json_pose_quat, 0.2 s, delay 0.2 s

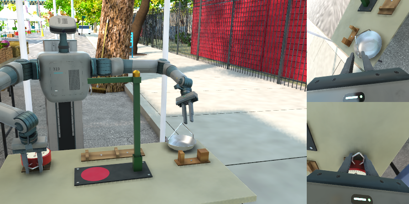R 627 -225 24, -29 5 -96, -18 -98 0, 43. L 570 596 135, 66 -27 -70, -72 -51 -47, 29. Base. Camera 1855 -227 641, -88 41 -26, 42 91 2
{"right": {"position": [0.627, -0.225, 0.024], "rotation": [0.012, -0.985, 0.090, 0.148], "gripper": 0.043}, "left": {"position": [0.570, 0.596, 0.135], "rotation": [0.063, -0.781, 0.491, -0.380], "gripper": 0.029}, "base": [0.000, 0.000, 0.000]}

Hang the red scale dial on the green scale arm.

{"right": {"position": [0.627, -0.225, 0.044], "rotation": [0.012, -0.985, 0.089, 0.149], "gripper": 0.033}}
